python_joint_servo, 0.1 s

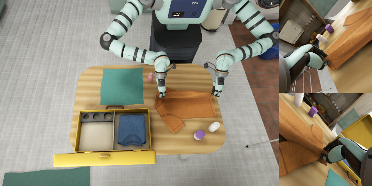R joints 64 55 -66 116 64 -92 106, 504 -146 77, 0 0 -100, 100 -1 0, 0, tips 14 36 102, 17 49 105, 3 46 103. L joints 61 54 -62 117 63 -93 104, 504 149 77, 1 0 -100, -100 0 -1, 0, tips 11 -40 101, 18 -48 105, 2 -48 105. Torso joints 237. Base. Camera 960 -288 981, -46 2 -89, 3 100 1
right.servo_j([1.117, 0.960, -1.150, 2.028, 1.111, -1.606, 1.851])
right.gripper.move(0.000)
right.move_thumb(0.014, 0.036, 0.102)
right.move_index(0.017, 0.049, 0.105)
right.move_middle(0.003, 0.046, 0.103)
left.servo_j([1.065, 0.951, -1.090, 2.034, 1.099, -1.627, 1.814])
left.gripper.move(0.000)
left.move_thumb(0.011, -0.040, 0.101)
left.move_index(0.018, -0.048, 0.105)
left.move_middle(0.002, -0.048, 0.105)
torso.move(0.237)
base.move(0.000, 0.000, 0.000)

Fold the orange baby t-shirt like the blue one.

right.servo_j([1.135, 0.959, -1.140, 2.007, 1.135, -1.601, 1.829])
right.move_thumb(0.018, 0.067, 0.083)
right.move_index(0.016, 0.025, 0.092)
right.move_middle(0.004, 0.037, 0.099)
left.servo_j([1.084, 0.950, -1.081, 2.014, 1.122, -1.624, 1.795])
left.move_thumb(0.018, -0.068, 0.083)
left.move_index(0.016, -0.025, 0.092)
left.move_middle(0.004, -0.036, 0.099)
